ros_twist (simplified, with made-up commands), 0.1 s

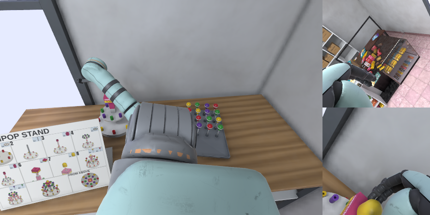R 319 -679 235, 3 -1 -100, 8 -100 1, 22, tips 9 22 104, 20 56 105, 6 59 105. L 417 292 606, 0 0 -100, -100 0 0, 81, tips 13 10 103, 18 -89 104, 3 -90 105. Base. Head -85 44. Camera 2 -83 718, 6 -72 -69, -100 -9 1

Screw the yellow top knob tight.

right_twist: {linear: {x: -0.005, y: -0.002, z: 0.001}, angular: {x: 0.00, y: 0.00, z: 0.00}}
right_gripper: {position: 0.008}
right_thumb: {thumb_x: 0.014, thumb_y: 0.005, thumb_z: 0.002}
right_index: {index_x: 0.000, index_y: 0.000, index_z: 0.000}
right_middle: {middle_x: 0.000, middle_y: 0.000, middle_z: 0.000}
left_twist: {linear: {x: -0.006, y: 0.001, z: 0.003}, angular: {x: 0.00, y: 0.00, z: 0.00}}
left_gripper: {position: 0.081}
left_thumb: {thumb_x: 0.000, thumb_y: 0.000, thumb_z: 0.000}
left_index: {index_x: 0.000, index_y: 0.000, index_z: 0.000}
left_middle: {middle_x: 0.000, middle_y: 0.000, middle_z: 0.000}
cmd_vel: {linear: {x: 0.000, y: 0.000}, angular: {z: 0.00}}
head: {pan: 0.00, tilt: 0.00}
